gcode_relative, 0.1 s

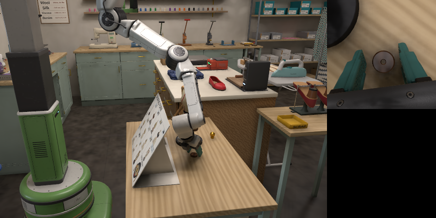R 687 -293 21, 38 37 -85, 69 -72 0, 53. Base. Camera 387 -1351 654, 13 93 -35, 99 -14 -1

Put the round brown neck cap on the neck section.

G91 G1 X-0.3 Y-0.7 Z-0.6 A0.0 B0.0 C0.0 S12.6
